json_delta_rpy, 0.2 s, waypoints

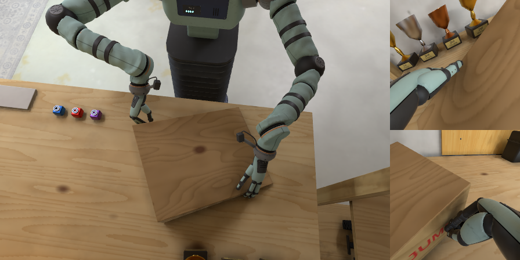R 517 -123 54, 27 52 -81, 73 -66 -18, 0, tips 11 39 103, 19 42 105, 3 43 106. L 655 210 19, 7 -31 -95, -97 -24 0, 10, tips 58 -74 73, 25 -94 100, 5 -98 106. Camera 820 71 819, -36 -5 -93, -13 99 -1

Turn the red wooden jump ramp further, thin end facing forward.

{"right": {"position": {"x": 32.2, "y": -17.6, "z": 0.6}, "rotation": {"roll": -2.0, "pitch": -2.9, "yaw": 4.6}, "thumb": {"thumb_x": 0.2, "thumb_y": 0.8, "thumb_z": -0.2}, "index": {"index_x": 0.6, "index_y": 0.5, "index_z": 0.2}, "middle": {"middle_x": 0.1, "middle_y": -0.6, "middle_z": -0.3}}, "left": {"position": {"x": -22.3, "y": 8.8, "z": 0.0}, "rotation": {"roll": -0.1, "pitch": 0.2, "yaw": -1.3}, "grip": 0.10, "thumb": {"thumb_x": 0.2, "thumb_y": -0.2, "thumb_z": 0.0}, "index": {"index_x": -0.3, "index_y": 2.4, "index_z": 0.7}, "middle": {"middle_x": 0.0, "middle_y": 0.3, "middle_z": 0.0}}}
